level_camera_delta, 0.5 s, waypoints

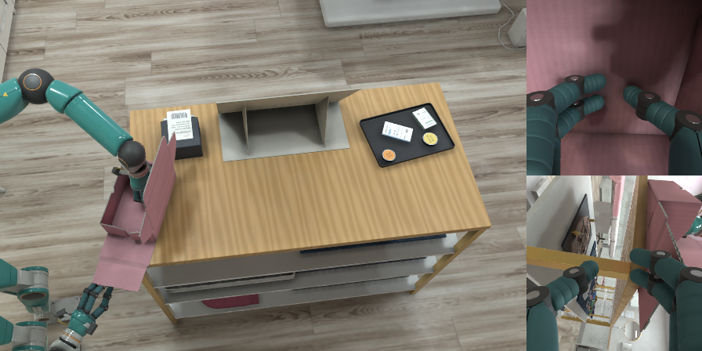R -450 1432 387, 42 9 90, -13 -98 16, 30, tips 0 -24 146, 12 23 146, -12 23 147. L -342 1365 669, -1 100 0, 20 0 98, 17, tips 0 17 143, 12 -16 145, -12 -17 144. Base. Camera 2203, 1 88 47, 100 -1 0

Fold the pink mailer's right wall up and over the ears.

R507411511490487504499t500500500i500501500m500500499 L499512501500500501508t500503502i500495502m500498501 B500500500
